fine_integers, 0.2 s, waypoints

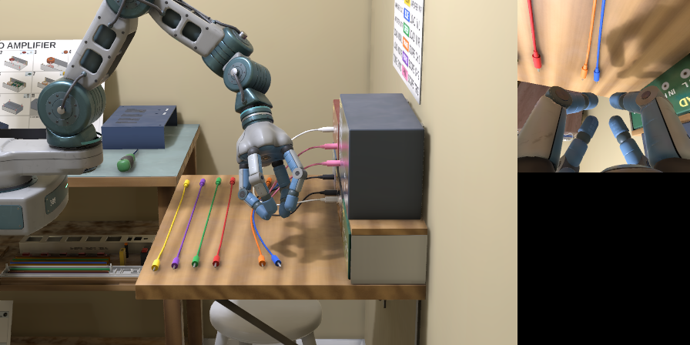R 644 -221 98, 22 -56 -80, 87 -27 42, 29, tips 0 -24 157, 24 0 157, 0 24 158, -24 0 158. Base. Camera 670 -1697 604, -4 96 -29, 100 3 -2
64401,-22070,9755,20945,13769,-1717,2888,0,-2386,15739,2441,0,15730,0,2402,15758,-2442,0,15768,0,0,0

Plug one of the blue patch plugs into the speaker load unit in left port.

63847,-24166,8050,21453,12896,-1979,2910,0,-2347,15771,2407,0,15717,0,2367,15744,-2425,0,15823,3,0,-1
